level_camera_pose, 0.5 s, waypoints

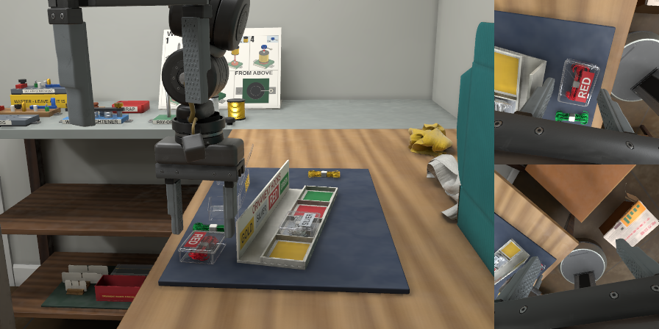R -86 70 458, 0 100 0, -64 0 -77, 110. L -67 290 723, 0 100 0, -98 0 22, 64. Camera 1138, -1 27 96, 100 2 0
R479518365500600500436500423110 L483572431500600500402500522064

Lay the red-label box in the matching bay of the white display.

R478518365500600500436500423110 L483575431500600500402500521064
